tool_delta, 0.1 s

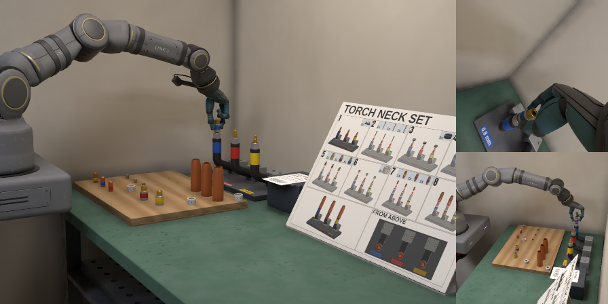R -27 234 1688, 0 100 0, 66 0 75, 13, tips 13 21 105, 13 55 106, 6 38 59. Base. Camera 396, 0 18 98, 100 -1 0

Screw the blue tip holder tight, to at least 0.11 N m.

R500500500500500500496t487504500i512496500m500500499 B500500500
